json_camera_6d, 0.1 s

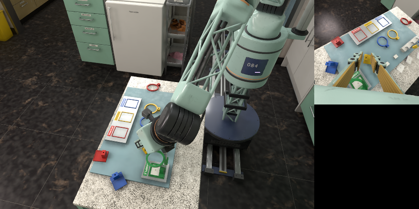R -47 141 839, -29 28 92, 82 -41 39, 34. Base. Camera 788, 0 -69 -73
{"arm": {"position": [-0.047, 0.141, 0.839], "rotation": [-0.485, -0.868, 0.110, 0.825, -0.412, 0.388], "gripper": 0.034}, "base": [0.000, 0.000, 0.000]}

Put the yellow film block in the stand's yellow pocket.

{"arm": {"position": [-0.051, 0.153, 0.860], "rotation": [-0.482, -0.869, 0.111, 0.827, -0.409, 0.386], "gripper": 0.034}, "base": [0.000, 0.000, 0.000]}
